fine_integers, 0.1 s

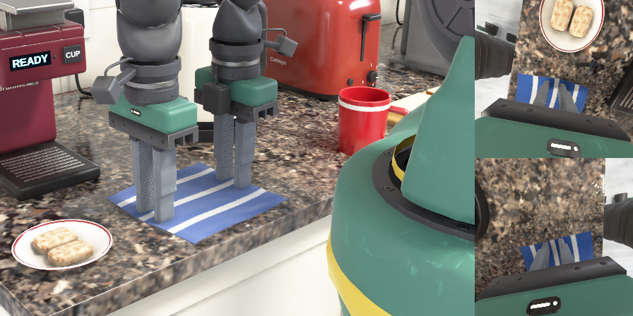R 574 -38 923, 0 0 -100, -99 -13 0, 24. L 556 103 925, 0 0 -100, 99 13 0, 24. Camera -108 515 1325, 71 -58 -39, -63 -78 2
57440,-3750,92346,-23564,20763,43,2365,55565,10298,92525,-20759,-23579,-13,2399

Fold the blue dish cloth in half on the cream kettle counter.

57416,-3747,91995,-23578,20784,113,2379,55629,10297,92422,-20755,-23572,-1,2399
